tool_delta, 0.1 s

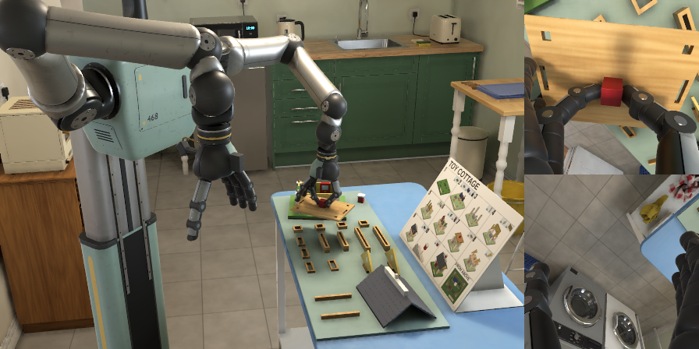R -92 480 948, 0 100 0, 57 0 82, 126, tips 0 -75 145, 23 74 147, 0 74 147, -23 74 147. L 172 786 1633, -5 100 2, 86 6 -51, 14, tips 0 17 144, 23 -79 145, 0 -15 146, -23 -79 145. Base. Camera 1722, -1 39 92, 100 3 0

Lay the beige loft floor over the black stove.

R500500500500500500500 L552469495500499484487t500484493i500500500m500523489r500500500 B500500500
